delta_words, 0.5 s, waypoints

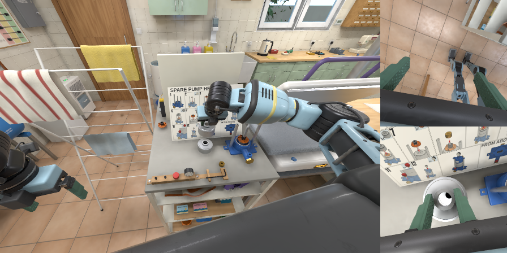R 78 377 457, -5 88 47, 99 0 11, 35. L -361 385 135, 0 100 0, 97 0 25, 110. Base. Head -14 41. Camera 565, 0 66 75, 100 0 0

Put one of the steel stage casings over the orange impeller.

R right 130 up 57 away 9 tipaway 0 close 35 L right 0 tipaway 0 B500500500
